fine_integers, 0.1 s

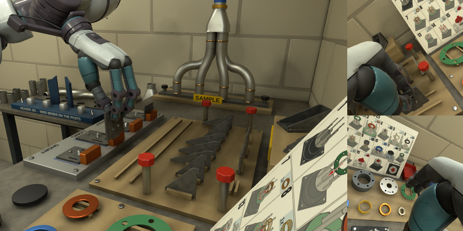R 774 -60 322, 0 0 -100, 100 -1 0, 119, tips 21 -14 152, 30 130 154, 6 130 155. L 735 296 131, 14 5 -99, -93 -35 -15, 0, tips 22 -48 153, 30 -67 154, 5 -66 154. Base. Camera 1164 32 295, -66 68 -33, 71 70 2
77415,-5964,32176,-22321,-22064,-8,11900,2128,-1357,15191,2994,12958,15361,574,13026,15452,73470,29553,13137,-24781,17178,-1241,0,2167,-4806,15254,2952,-6678,15428,523,-6633,15428,0,0,0

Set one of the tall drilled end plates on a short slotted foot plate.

77403,-5993,32183,-22331,-22068,-12,11900,2124,-1353,15192,2996,12954,15362,572,13022,15453,68545,27108,12676,-24896,17254,-1067,0,2426,-7043,14374,2901,-5197,14818,608,-5806,15036,11,5,0
